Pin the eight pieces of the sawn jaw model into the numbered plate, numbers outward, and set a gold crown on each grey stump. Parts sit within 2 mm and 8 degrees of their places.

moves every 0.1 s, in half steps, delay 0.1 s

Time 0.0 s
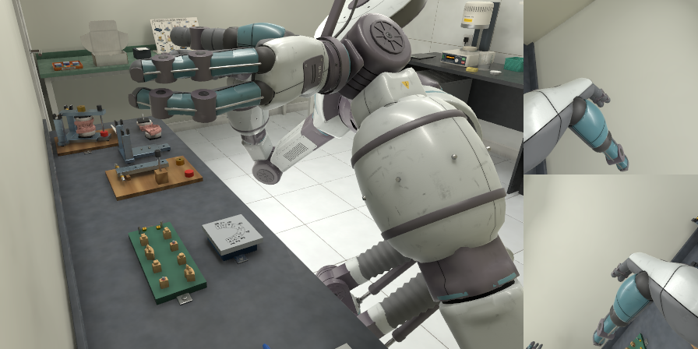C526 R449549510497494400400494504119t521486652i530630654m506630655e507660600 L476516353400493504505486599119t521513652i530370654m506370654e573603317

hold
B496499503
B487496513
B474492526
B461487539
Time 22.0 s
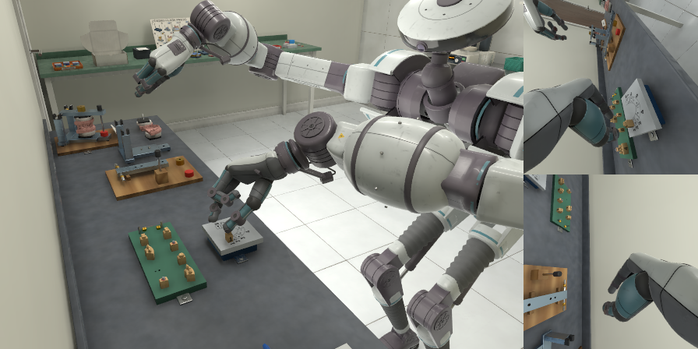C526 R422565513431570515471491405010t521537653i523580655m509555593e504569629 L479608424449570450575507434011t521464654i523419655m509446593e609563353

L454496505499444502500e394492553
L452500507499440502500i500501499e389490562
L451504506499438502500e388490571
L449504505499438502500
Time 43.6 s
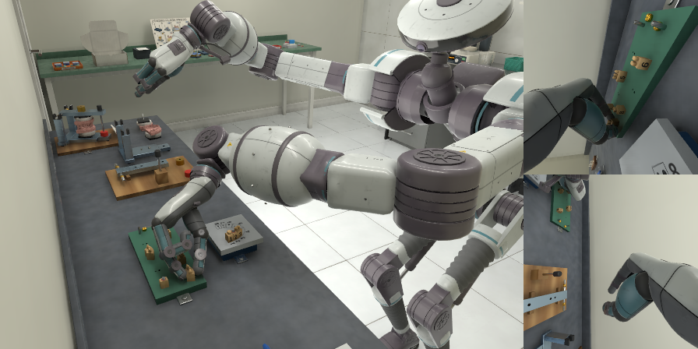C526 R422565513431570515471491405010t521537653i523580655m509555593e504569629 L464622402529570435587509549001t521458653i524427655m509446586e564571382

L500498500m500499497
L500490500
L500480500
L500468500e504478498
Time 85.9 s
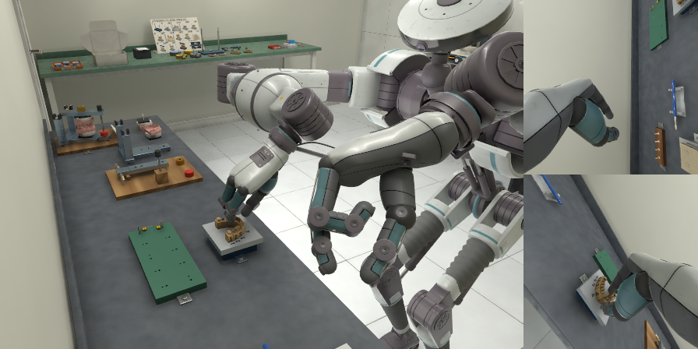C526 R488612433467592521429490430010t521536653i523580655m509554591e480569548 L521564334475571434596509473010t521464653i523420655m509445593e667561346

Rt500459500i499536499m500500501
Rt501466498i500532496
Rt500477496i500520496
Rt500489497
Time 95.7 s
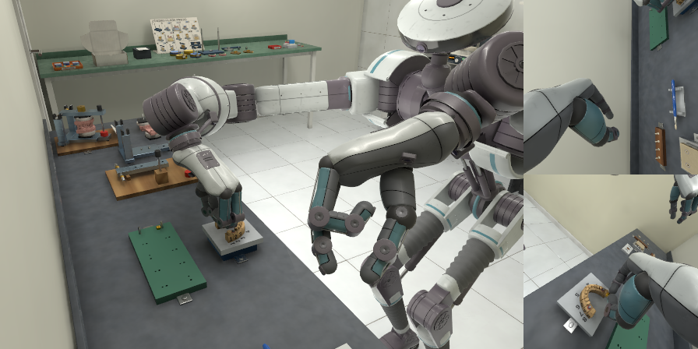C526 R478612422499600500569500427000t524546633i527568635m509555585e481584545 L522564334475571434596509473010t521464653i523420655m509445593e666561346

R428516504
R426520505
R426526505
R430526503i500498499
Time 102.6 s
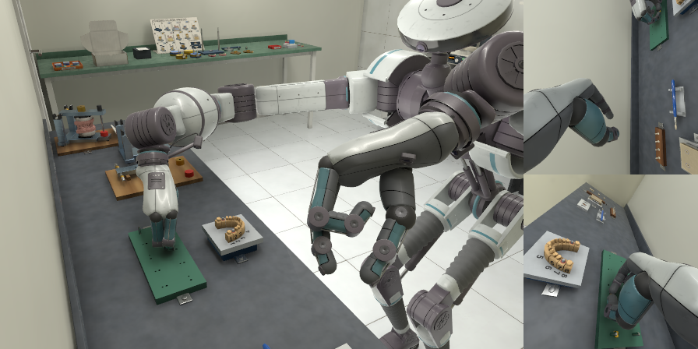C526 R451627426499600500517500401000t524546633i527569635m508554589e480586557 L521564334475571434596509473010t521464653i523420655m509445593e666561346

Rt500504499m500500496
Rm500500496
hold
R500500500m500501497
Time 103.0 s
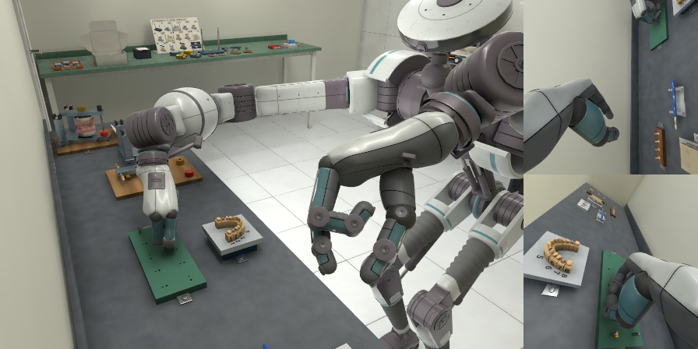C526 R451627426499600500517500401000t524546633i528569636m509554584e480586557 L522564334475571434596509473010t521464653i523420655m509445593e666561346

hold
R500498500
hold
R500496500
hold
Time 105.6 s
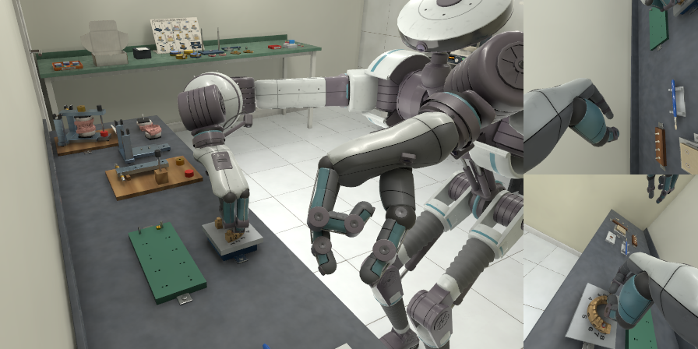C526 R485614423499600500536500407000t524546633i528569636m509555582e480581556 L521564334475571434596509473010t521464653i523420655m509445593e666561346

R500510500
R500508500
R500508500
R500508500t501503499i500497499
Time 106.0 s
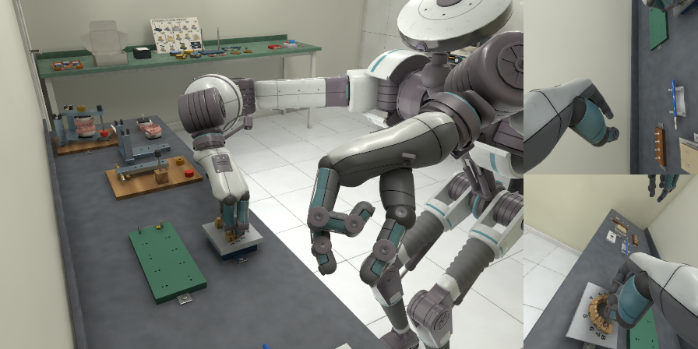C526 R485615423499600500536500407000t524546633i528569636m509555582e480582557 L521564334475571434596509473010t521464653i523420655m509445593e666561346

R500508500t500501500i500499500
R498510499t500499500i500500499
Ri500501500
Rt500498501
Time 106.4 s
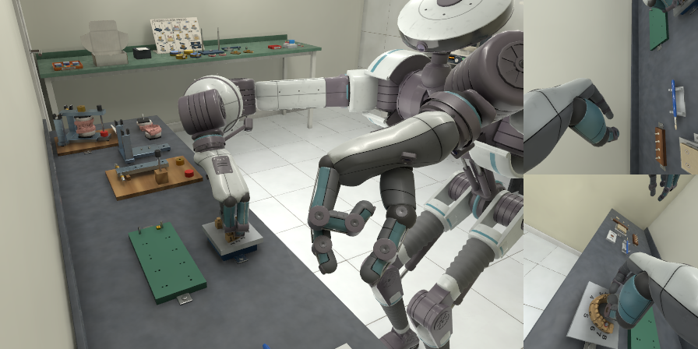C526 R485616423499600500536500407000t524546633i527570636m509555582e480582557 L522564334475571434596509473010t521464653i523420655m509445593e666561346

R500506500t500497501i500502500
R500502500t500495502i500503500
R500492500t500491502i500507500m500499503
R497482500500498500500t500490502i499505500m500499506
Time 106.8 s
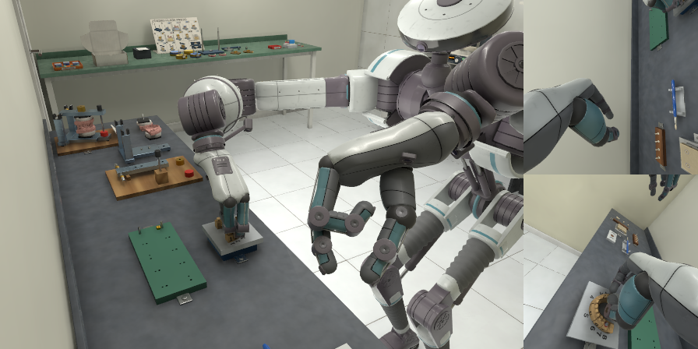C526 R485616423500600500536500407000t524545632i527572636m509555582e480582556 L522564334475571434596509473010t521464653i523420655m509445593e666561346

R486480505m500500507
R470484510499496502500t500499500m500500507
R447492518500494500500t500502500e500494507
R428496526500490500500
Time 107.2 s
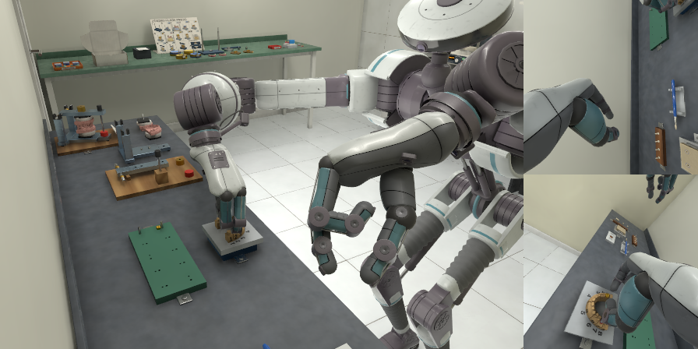C526 R483613423499600500538500407009t524536634i526577636m509555590e480581557 L522564334475571434596509473010t521464653i523420655m509445593e666561346

R408500534500488500500t500502500m500500501
R398504537500486500500m500500501
R394510539502486501500
R395512537502484501500e500498480
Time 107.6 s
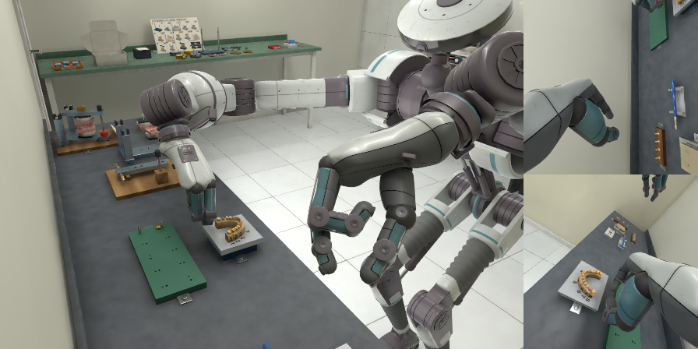C526 R465613430500600500545500411006t524539634i526577636m509554592e480582557 L521564334475571434596509473010t521464653i523420655m509445593e666561346

R402514535502486501500e501494478
R416516530502488501500e501496476
R436520522502492501500e501502478
R456520515502494501500e502502487
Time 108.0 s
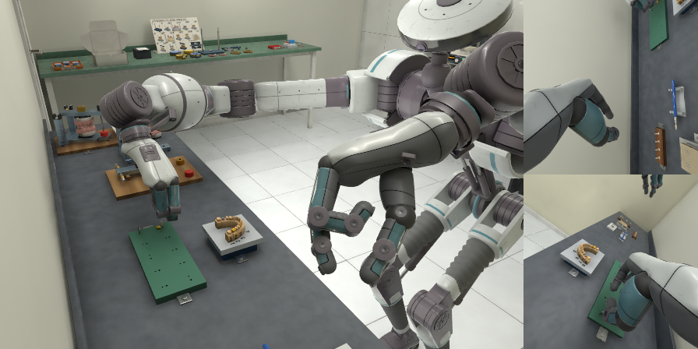C526 R446615437500600500554500416006t524539634i526577636m509554593e480582553 L521564334475571434596509473010t521464653i523420655m509445593e666561346

R480512507
R494504501
hold
hold
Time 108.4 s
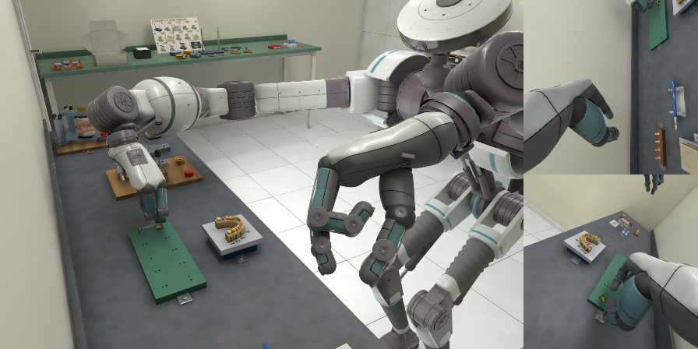C526 R440618439500600500556500417006t524539634i526577636m509554593e480583551 L521564334475571434596509473010t521464653i523420655m509445593e666561346

hold
R503516502500496500500
R506530505500494500500t500502500i500498500
R506536505500492500500t500502499i500498499
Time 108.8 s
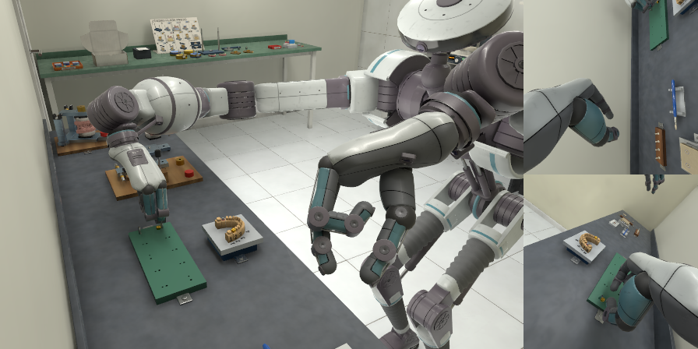C526 R441620439499600500557501418006t524539634i526577636m509554593e480584551 L522564334475571434596509473010t521464653i523420655m509445593e666561346

R503530502t500503498i500496498m500500496
R502524501500496500500t500500499i500499499m500500501
R502518501t500500501i500501500m500500501
R500510500
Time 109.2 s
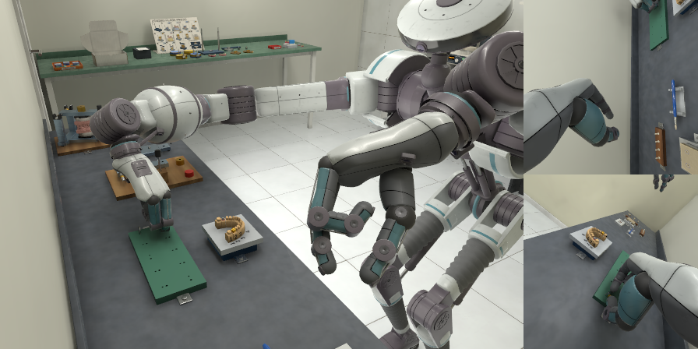C526 R441625439499600500560501420002t524541632i527574634m509554591e480587551 L521564334475571434596509473010t521464653i523420655m509445593e666561346

hold
hold
Rt500502500i500499501
Rt500505500i500496501
hold
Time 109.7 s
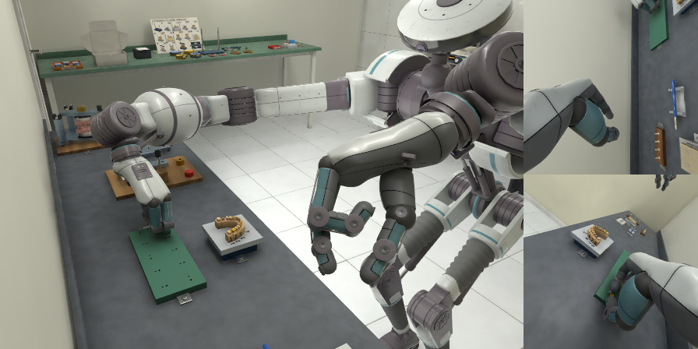C526 R441627439499600500560501420003t524541634i527576635m509554593e480587551 L521564334475571434596509473010t521464653i523420655m509445593e666561346

Rt500504500i501495500
Rt500504500i501494500
hold
Rt500500499i500499499
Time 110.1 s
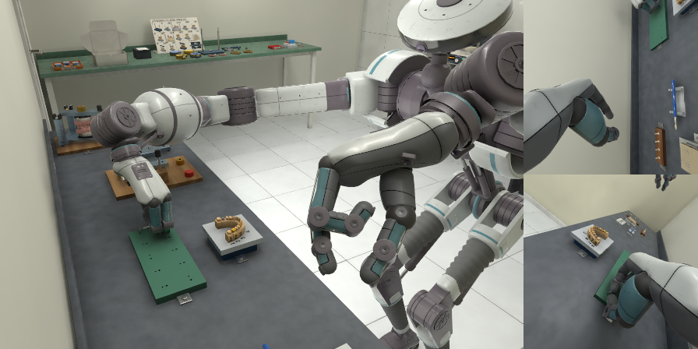C526 R441627439499600500560501420000t524546634i527570636m509554593e480587551 L521564334475571434596509473010t521464653i523420655m509445593e666561346

Rt500502497i500498497m500500497
Rm500499496
Rt501504499i501496499
Rm500500496
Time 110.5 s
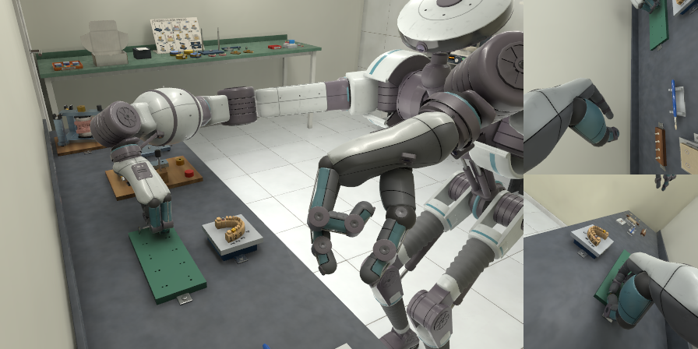C526 R441627439499600500560501420000t524546633i527570635m509554590e480587551 L521564334475571434596509473010t521464653i523420655m509445593e666561346

Rm500500496
Rm500500496
Rm500500496
R500502500
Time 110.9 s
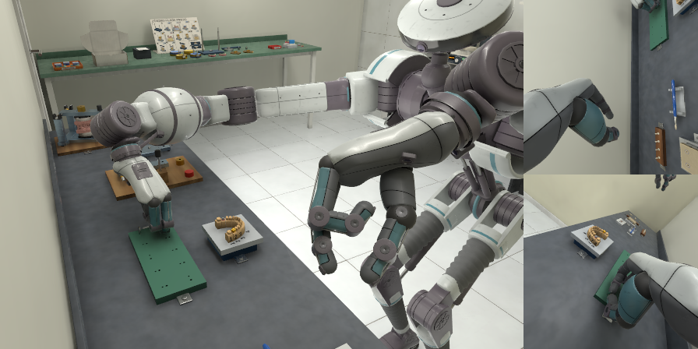C526 R441626439499600500560501420000t524546634i528569636m509554585e480587551 L522564334475571434596509473010t521464653i523420655m509445593e666561346

hold
R500500500m500501499
hold
R500498500
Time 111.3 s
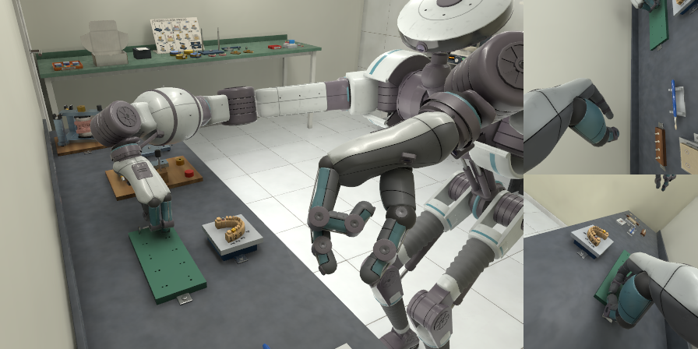C526 R441626439499600500560501420000t524546634i528569636m509555582e480587551 L521564334475571434596509473010t521464653i523420655m509445593e666561346

R500498500
R500496500
R500492500
R500484500
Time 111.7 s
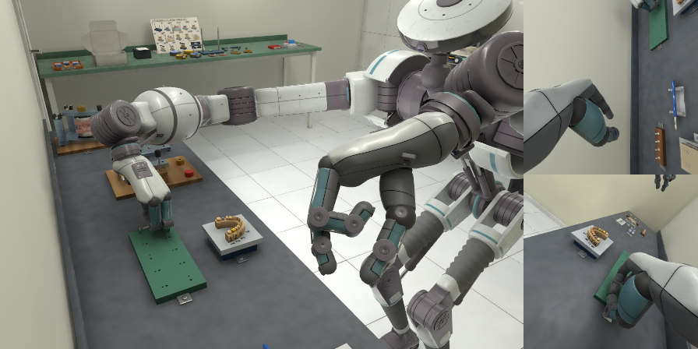C526 R441626439499600500560501420000t524546634i528569636m509555582e480587551 L521564334475571434596509473010t521464653i523420655m509445593e666561346

R500476500
R506470499
R517466498e498480509
R534464495500502500500
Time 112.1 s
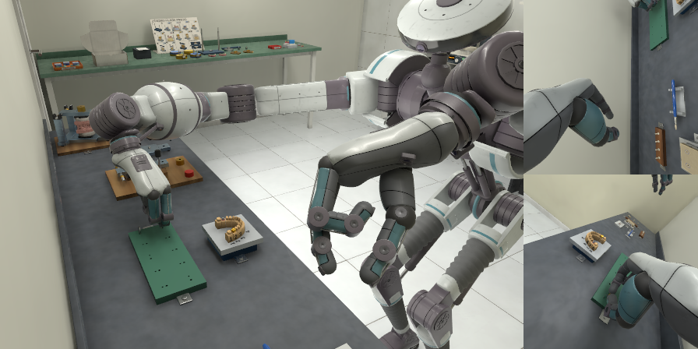C526 R442621439499600500560501420000t524546634i528569636m509555582e480585551 L521564334475571434596509473010t521464653i523420655m509445593e666561346

R552466491500504500500i500497498
R568472488t501502498i500498498m500500501
R580476487498504499500m500500502
R585480486498504499500e500496527
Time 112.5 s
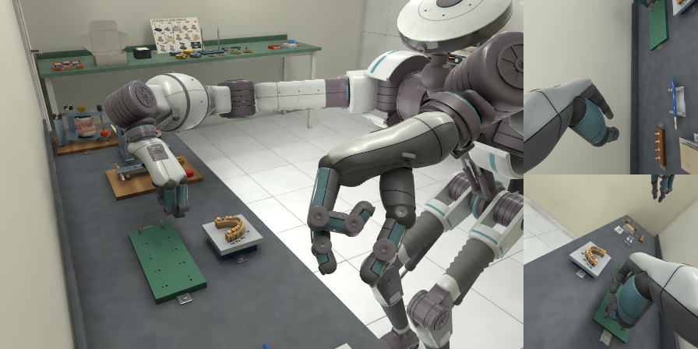C526 R453615437499600500559501419000t525546634i527569636m509555583e480583555 L521564334475571434596509473010t521464653i523420655m509445593e666561346

R588484486498504499500m500500502e499492522
R584490488501504498500t500503499m500500501
R576498489501504498500i501497499
R560504490t500504499m500500499
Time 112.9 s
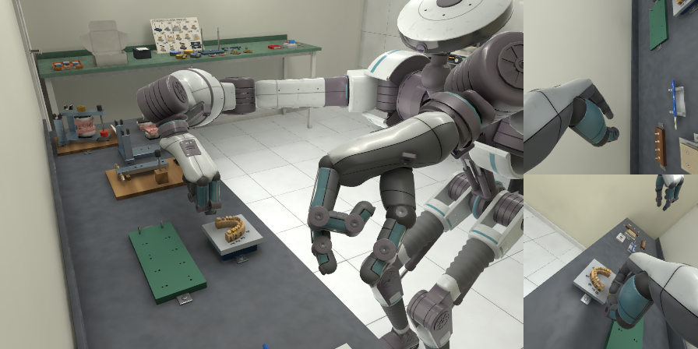C526 R470612435499600501556501417000t525546633i527569635m509555585e480582560 L522564334475571434596509473010t521464653i523420655m509445593e666561346

R543510492498502499500m500500498
R525512496t500503499
Rt500502499i500497499m500500499
Rm500500501
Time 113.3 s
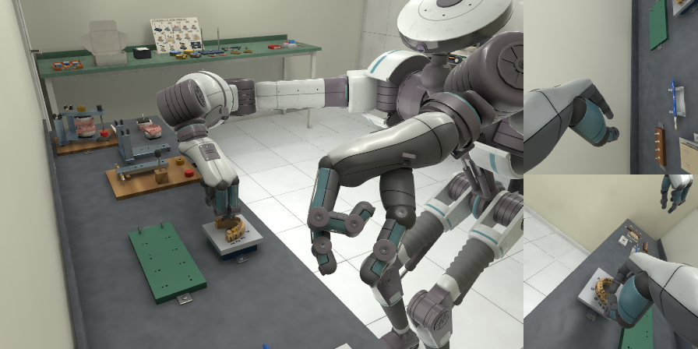C526 R478614434499600500555501416000t525547634i528569636m509555583e480583561 L521564334475571434596509473010t521464653i523420655m509445593e666561346

Rm500500502
hold
R498500499
R492494497
R482488494
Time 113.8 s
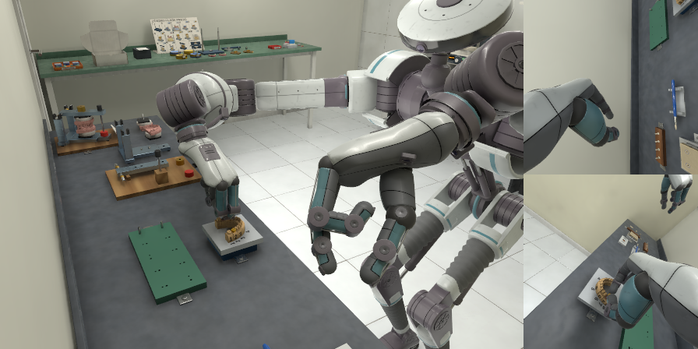C526 R478614434499600500555501416000t524546634i527569636m509555585e480584561 L521564334475571434596509473010t521464653i523420655m509445593e666561346

R466492489e499488482
R452502484
R440510480
R432518477
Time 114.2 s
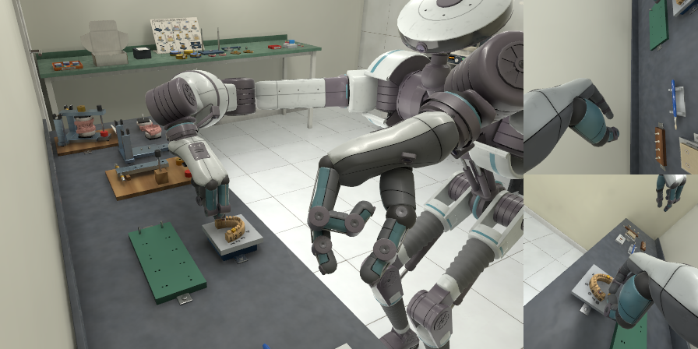C526 R472612432499600500555501416000t524546634i527569636m509555585e480582558 L522564334475571434596509473010t521464653i523420655m509445593e666561346

R429524478
R429528478e503502455
R435530480i500497498e504500458
R443532483t501504498i501496498m500500499e504504461
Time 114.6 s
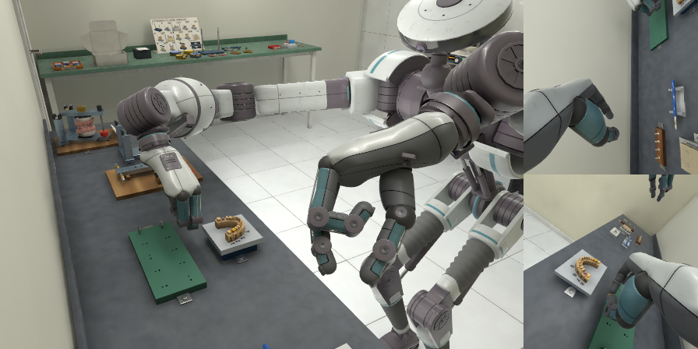C526 R458617427500600500555500417000t524546634i527569636m509555585e480584549 L521564334475571434596509473010t521464653i523420655m509445593e666561346

R458534486m500500498e504512471
R472530491e501508478
R486524495
R496516499t500503499i500497498
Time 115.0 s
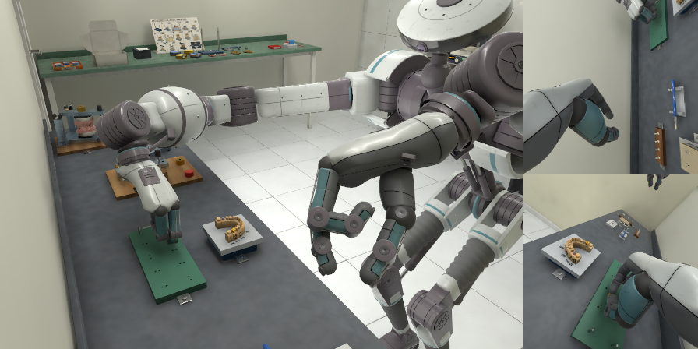C526 R449624424500600500555500417000t525546634i528569636m509555583e481585542 L521564334475571434596509473010t521464653i523420655m509445593e666561346

R500512500m500500501
R500510500m500500502
R500506500
R500504500t500502499i500498499
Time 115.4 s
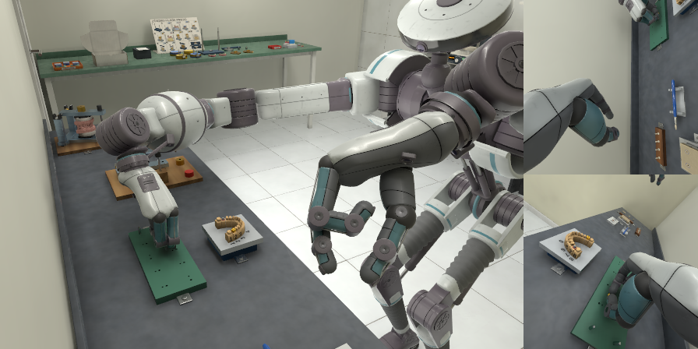C526 R448626424499600500555500416000t524546634i527569635m509555584e481587542 L521564334475571434596509473010t521464653i523420655m509445593e666561346

Rt500501500i500499500m500500499
Rt500499500i500501500
hold
Rt500498500i500502500
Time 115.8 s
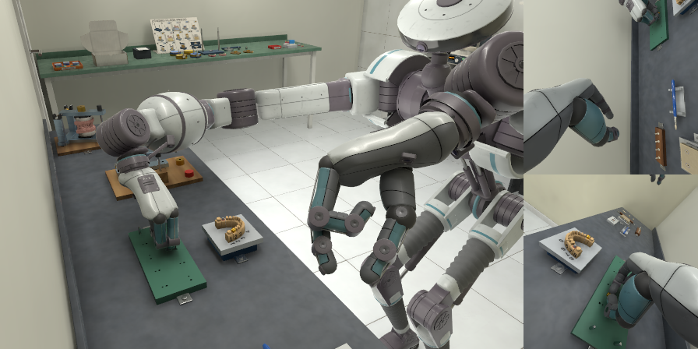C526 R448626424499600500555501416000t524546634i527568635m509555584e481587542 L522564334475571434596509473010t521464653i523420655m509445593e666561346

R500502500t500498500i500502500
Rt500496500i499504500m500500503
Rt500494499i499507500m500500506
Rm500500507
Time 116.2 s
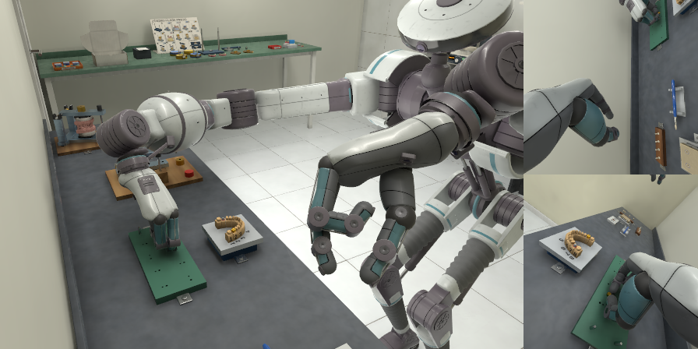C526 R448627424499600500555501416000t524544634i527571635m509555584e481587542 L521564334475571434596509473010t521464653i523420655m509445593e666561346

Rm500500503
Rm500500503
Rm500500503
hold
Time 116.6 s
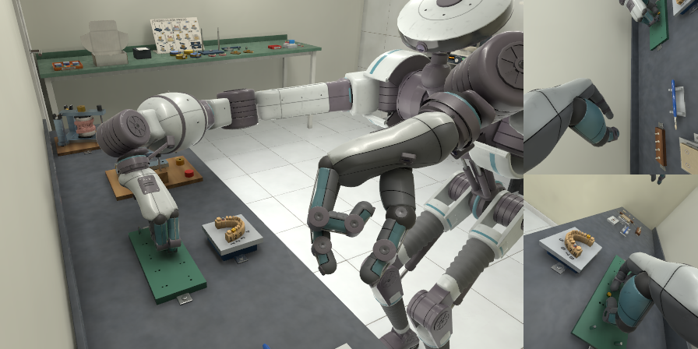C526 R448627424499600500555501416007t524539633i526577635m509554591e481587542 L521564334475571434596509473010t521464653i523420655m509445593e666561346

Rt500501500
hold
R500498500
R500494500
R500484500
R500474500
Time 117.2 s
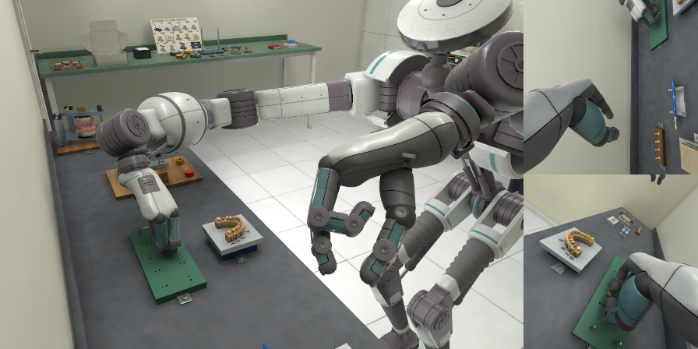C526 R448626424499600500555501416006t524539633i526577635m509554593e481587542 L521564334475571434596509473010t521464653i523420655m509445593e666561346

R495462496
R492460494
R494472495
hold
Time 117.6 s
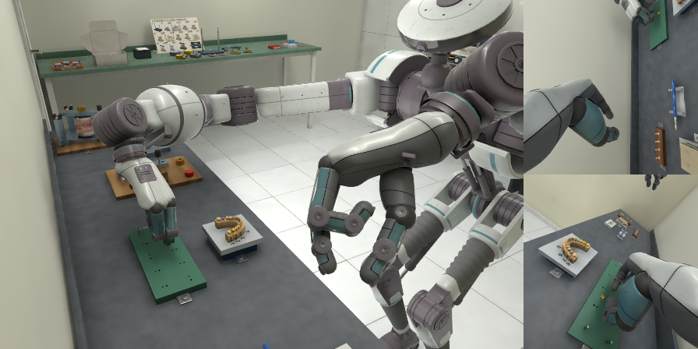C526 R448619423499600500555500416006t524539633i526577635m509554593e481584540 L521564334475571434596509473010t521464653i523420655m509445593e666561346

hold
hold
R500494500500506500500
R500486500500514500500e497488518
R500484503500526500500e495486534
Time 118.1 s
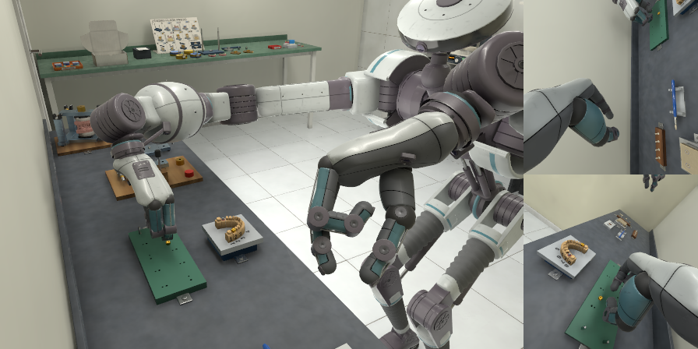C526 R447618423499600500554501416006t524539633i526577635m509554593e481583540 L521564334475571434596509473010t521464653i523420655m509445593e666561346

R504488505500536500500e493490542
R502492507500542500500e497492555
R504496505498544499500
R501500506497544500500
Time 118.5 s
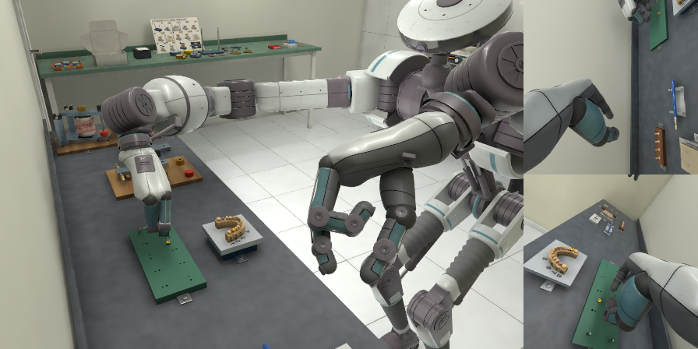C526 R448616424499600501533501406006t524539633i526577635m509554593e480580548 L521564334475571434596509473010t521464653i523420655m509445593e666561346

R502506504497540500500
R502512504499532502500
R502518504500522500500
hold
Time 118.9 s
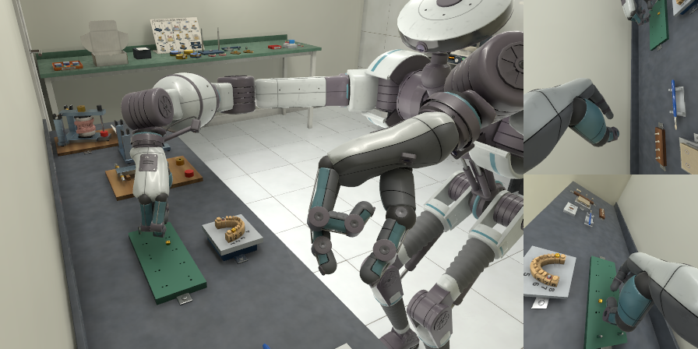C526 R448617425499600501504501400006t524539633i526577635m509554593e480580557 L521564334475571434596509473010t521464653i523420655m509445593e666561346

hold
R500500500
hold
hold
R500490500500498500500
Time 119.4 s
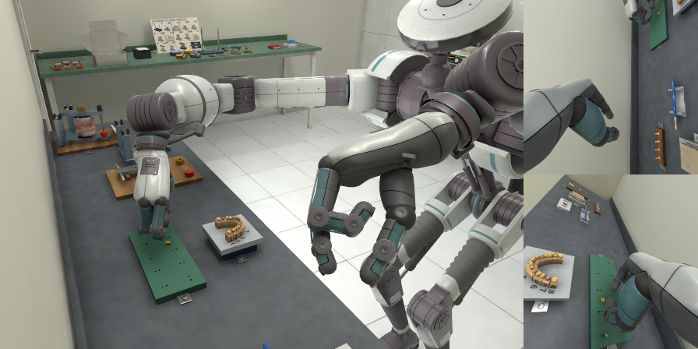C526 R448618425499600501502501400006t524539633i526577635m509554593e480580557 L521564334475571434596509473010t521464653i523420655m509445593e666561346

R500482500500494500500
R501482498500490500500
R501494498500488500500
R498510499500488500500e500502493
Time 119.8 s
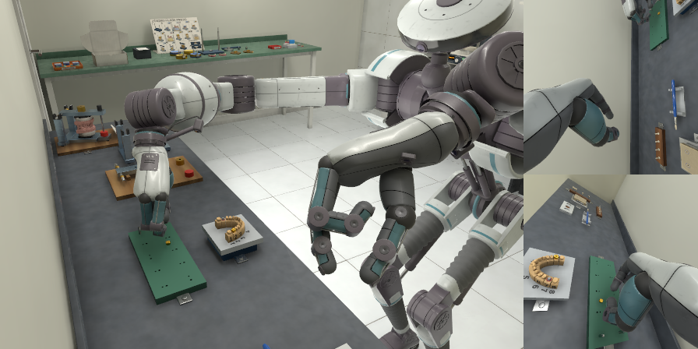C526 R448616425499600500505500400006t524539633i526577635m509554593e480579557 L521564334475571434596509473010t521464653i523420655m509445593e666561346

R498520499500490500500
R500516500
hold
R500500500
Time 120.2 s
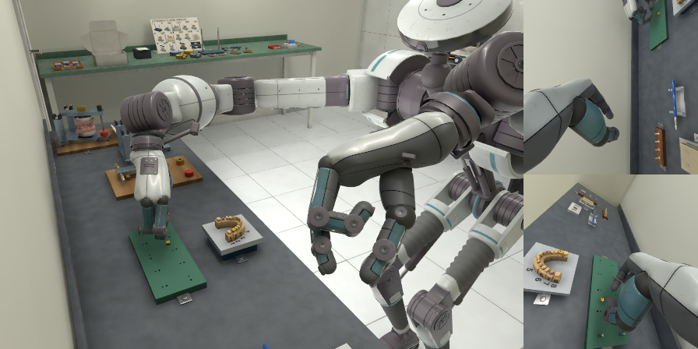C526 R448618425499600500512500401006t524539633i526577635m509554593e480580555 L521564334475571434596509473010t521464653i523420655m509445593e666561346

hold
hold
R504516501500516500500
R509530502500530500500t500501500i500498500
R510536503500532500500m500500499
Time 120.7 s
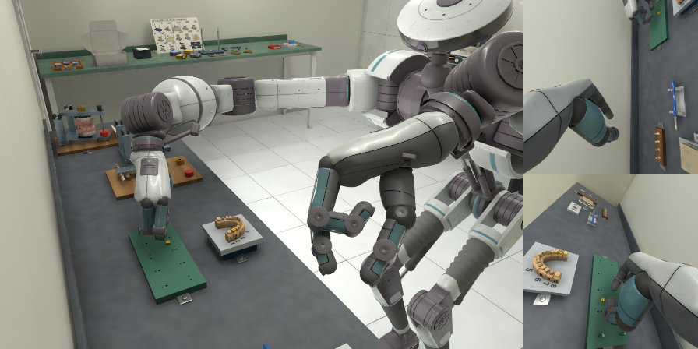C526 R449620425499600500505501400006t524540633i526577635m509554593e480581558 L521564334475571434596509473010t521464653i523420655m509445593e666561346

R506530502500524500500t500503499i500497499m500500496
R504526501500512500500t500499500i500499500m499500500
R500520500t500500501m500500502
R500510500t500500501i500501501
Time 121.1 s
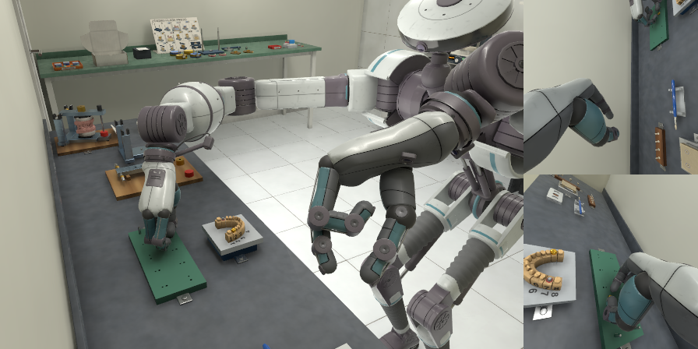C526 R450626425499600501491501400003t524541633i527575635m508554591e480583560 L522564334475571434596509473010t521464653i523420655m509445593e666561346

Ri500501500m500500501
R500500500
Rt500502500i500498500
Rt500505500i501495500
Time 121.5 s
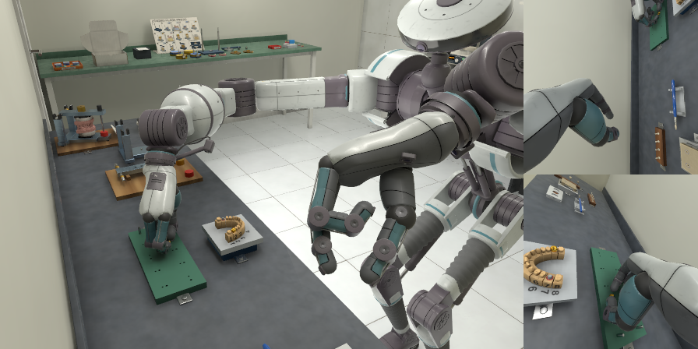C526 R450627425499600501491501400003t524541633i527575635m508554593e480583560 L522564334475571434596509473010t521464653i523420655m509445593e666561346

hold
Rt500504500i501495500
Rt500503500i500495500
Rt500499500i499500500
